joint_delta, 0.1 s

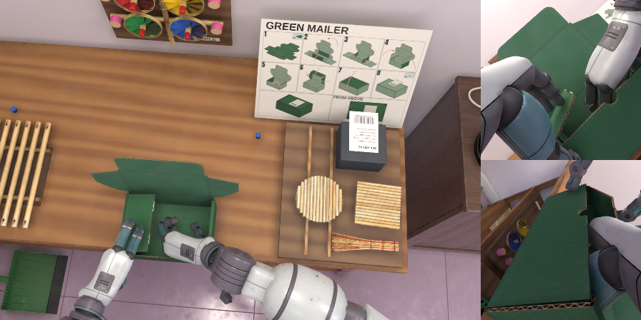R joints 70 26 -69 105 32 -44 -21, 699 146 842, 60 9 -79, 5 99 15, 31, tips 16 33 152, 28 85 154, 6 85 154. L joints 15 28 3 130 30 -41 -8, 640 265 919, 64 -6 -77, -71 35 -61, 76, tips 22 -8 153, 30 -104 155, 6 -105 155. Torso joints 469. Base. Camera 462 -13 2100, 32 1 -95, 2 -100 0

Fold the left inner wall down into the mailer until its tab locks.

R501499493488511505492501t506499501i501499500m500499499 L557546469486546398510482t500491500i499504500m500501500 T499 B500500500
